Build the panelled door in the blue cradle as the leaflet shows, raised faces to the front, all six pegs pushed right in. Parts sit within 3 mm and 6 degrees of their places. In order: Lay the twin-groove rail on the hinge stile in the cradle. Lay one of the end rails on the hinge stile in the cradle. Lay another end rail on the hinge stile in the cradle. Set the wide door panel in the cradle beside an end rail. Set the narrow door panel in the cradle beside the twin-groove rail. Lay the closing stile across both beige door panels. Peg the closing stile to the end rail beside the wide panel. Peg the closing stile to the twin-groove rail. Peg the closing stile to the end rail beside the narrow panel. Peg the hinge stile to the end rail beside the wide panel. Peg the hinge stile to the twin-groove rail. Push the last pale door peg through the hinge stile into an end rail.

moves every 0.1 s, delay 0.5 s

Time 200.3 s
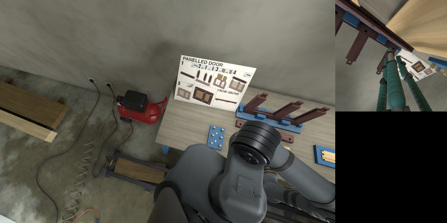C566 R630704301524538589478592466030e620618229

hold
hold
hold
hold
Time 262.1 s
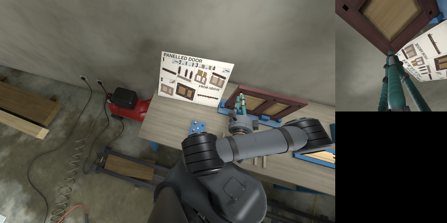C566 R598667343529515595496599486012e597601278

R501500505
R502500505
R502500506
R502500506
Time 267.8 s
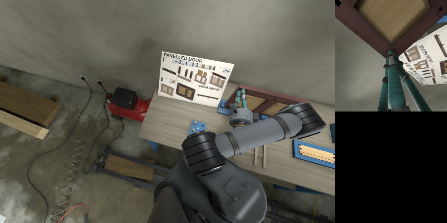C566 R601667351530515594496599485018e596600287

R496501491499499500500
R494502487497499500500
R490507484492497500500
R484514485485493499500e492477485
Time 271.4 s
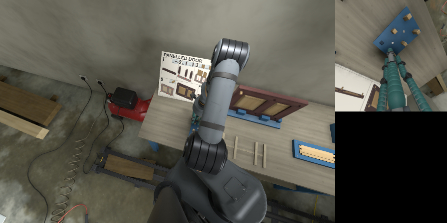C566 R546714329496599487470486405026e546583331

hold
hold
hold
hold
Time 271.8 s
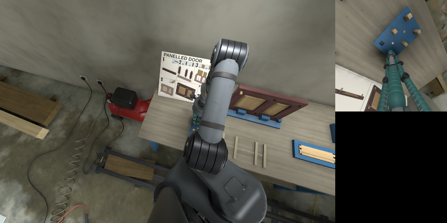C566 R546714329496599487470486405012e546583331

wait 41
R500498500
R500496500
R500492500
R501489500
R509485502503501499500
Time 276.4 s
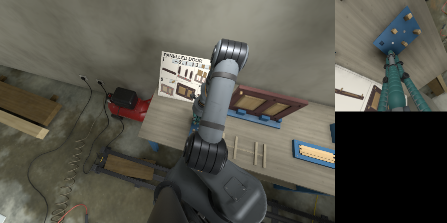C566 R546714329496599487470486405012e546583331

R519483504506502498500
R535483506511503497500
R549484508516504495500
R558485508519505494500
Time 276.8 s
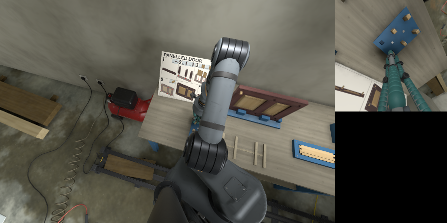C566 R546711329496599487470487405012e546580330

R563485507521504493500
R565483504523504492500
R566480502525503492500
R564477500526501491500
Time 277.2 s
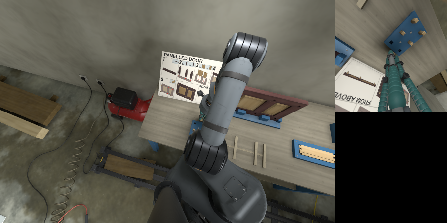C566 R561704332501600504466504406012e557572323

R562475499527500491500
R560473498528499490500
R558471496530498489500
R555468495532497488500
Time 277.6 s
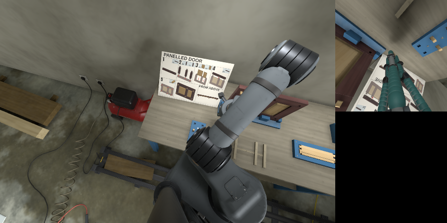C566 R589696333513592536463538415012e579570307

R552466495533497488500
R546467494531497488500
R538471494528497489500
R526479496521498491500
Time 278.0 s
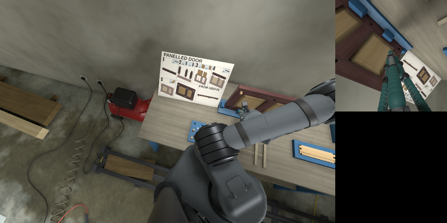C566 R615685332525568569473573438012e603577282

R515488498513499494500
R507495500506500497500
hold
hold
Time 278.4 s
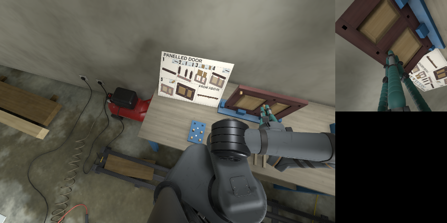C566 R635671330529527592490596475012e619593261

hold
hold
hold
hold
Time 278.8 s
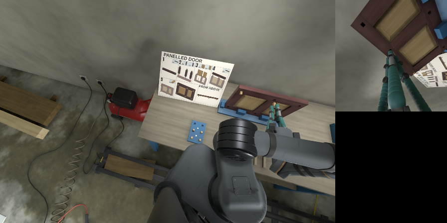C566 R639667329529513595496599487012e622599258

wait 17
R500499501
hold
R501499503499500501500
R502499504
R501499504498500501500
R501499504
R502499505
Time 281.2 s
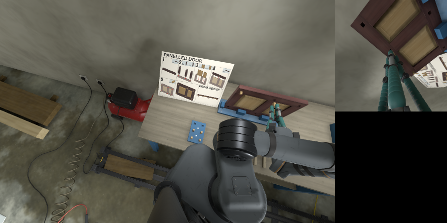C566 R639667329529514595496599487012e622599258

R502500506
R502500506
R502500505
R501500505
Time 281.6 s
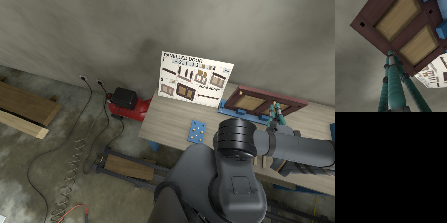C566 R640667331529516594494599485012e622596260

R501500506
R502500506
R502500505
R501500505
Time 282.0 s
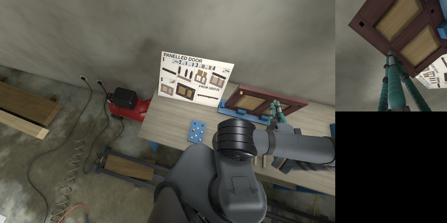C566 R641667333529516594494599485012e622596263

R501500505
R502500506
R502500506
R502500505
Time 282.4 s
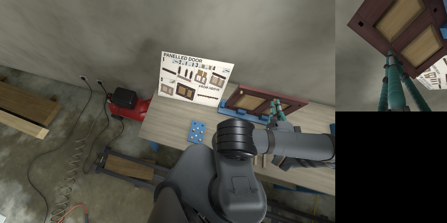C566 R641667335529516594494599485012e623596266

R502500505
R502500505
R501500505
R501500504
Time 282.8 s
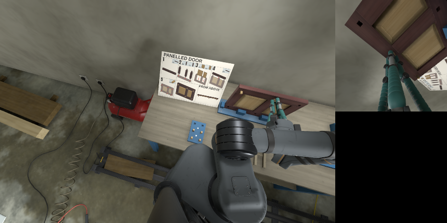C566 R642667338529516594494599485012e623596268

R501500504
R501500504500499500500
hold
hold
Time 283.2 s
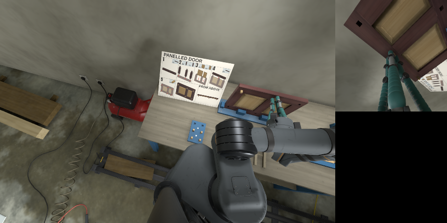C566 R643667340529516594494599485012e623596271

hold
hold
hold
hold
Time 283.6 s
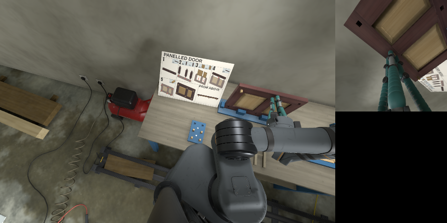C566 R643666341529517594494599484012e623596271

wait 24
R500500502
R500500501
R499500498
R498500496
R498500495
R499500496500500500511
R500500498
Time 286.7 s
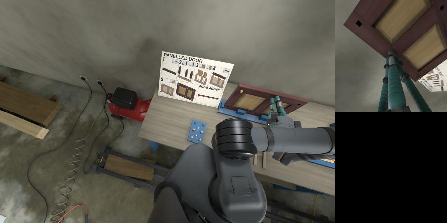C566 R643666340529517594494599484012e623596271

hold
hold
R500500500
R499500498
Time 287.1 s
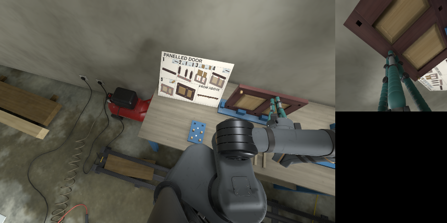C566 R642666339529516594494599485014e623596269

R498500495500500500504
R495501490499500500500
R488503485497499501500e495496484
R474509483493495505500e490487482
R459515486487492508500
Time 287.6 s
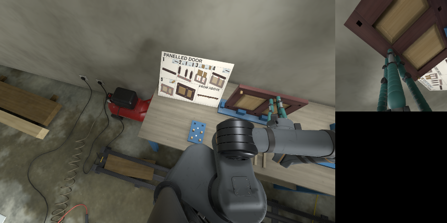C566 R642666338529516594494599484023e623596268

R447521490480490511500
R440527494476489513500
R440529496473490513500
R441530495470491512500e468464541
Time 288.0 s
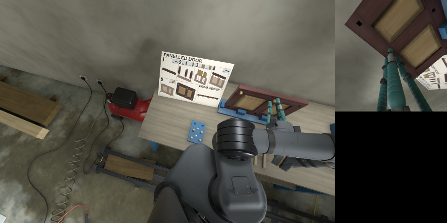C566 R638668333527520594493598481027e621594262

R442530493469493510500e455466549
R444530492468495508500e449474554
R445529490467497507500e447480555
R447528488467499505500e445487556
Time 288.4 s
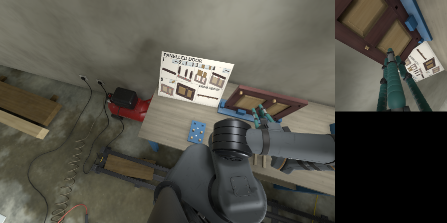C566 R615678329510550586482586453027e613581266

R446528485466501502500
R444526482465502500500
R446522481468502497500
R454518482473502496500
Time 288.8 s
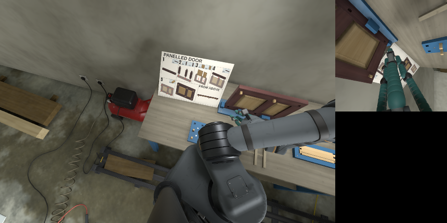C566 R591690326494582557477554419027e593570287

R466512485481502496500
R479507490488502497500
R490503496
R497501499
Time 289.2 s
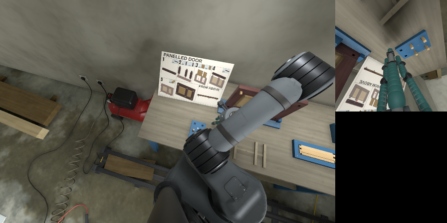C566 R568702319491599512474509404027e569571311

hold
hold
hold
hold
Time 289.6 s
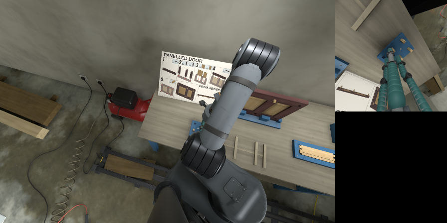C566 R555706314496599487471487405027e556575321

hold
R500505499499500500500
R500510498
R501514499
R501515499
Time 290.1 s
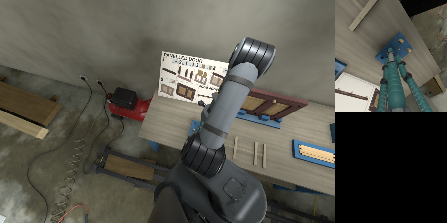C566 R554707314496599487471487405027e556575321

R500512499
R500509500500500500473
hold
hold
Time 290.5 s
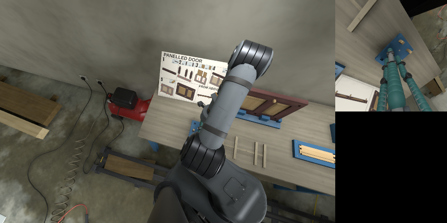C566 R554710313496599486471486405027e556579322

hold
hold
hold
hold
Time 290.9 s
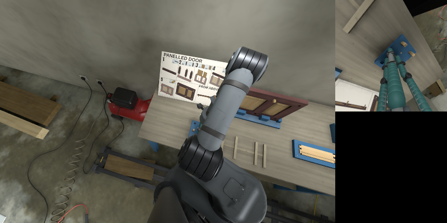C566 R555715313495599486471485406021e557583322

hold
hold
hold
hold
